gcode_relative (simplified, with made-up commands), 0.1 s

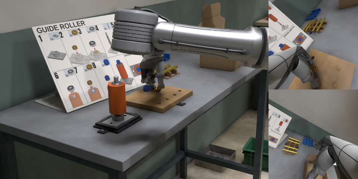R 609 -160 325, 0 0 -100, 98 -18 0, 104, tips 9 -10 133, 25 112 135, 7 113 135, -11 113 131. L 608 156 25, -19 8 -98, -91 36 21, 17, tips 16 -27 122, 17 -74 123, 7 -47 80, -11 -43 72. Camera -243 1112 446, 67 -67 -31, -71 -70 -4

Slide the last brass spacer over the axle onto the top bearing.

T1 G91 G1 X0.0 Y0.1 Z0.0
T2 G91 G1 X0.0 Y0.1 Z0.0 A0.0 B0.0 C0.0 S11.7
T2 M100 (thumb) 0.6 -2.4 0.0
T2 M100 (index) 0.2 2.3 0.2
